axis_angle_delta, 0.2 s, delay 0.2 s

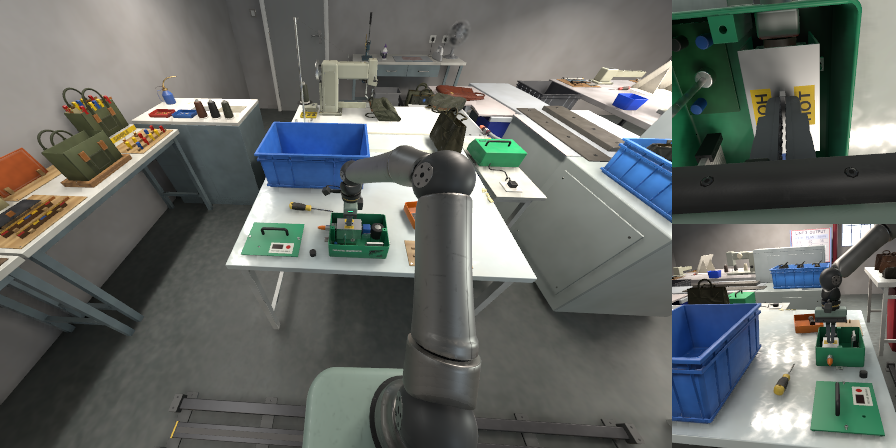R 626 115 76, 0 0 -100, 100 -2 0, 3. Base. Camera 13 152 703, 69 2 -72, 2 -100 0

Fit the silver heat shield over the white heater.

position: 0.0 0.0 -0.1; rotation: 0.41 0.90 0.13 0.1; gripper: 2.5
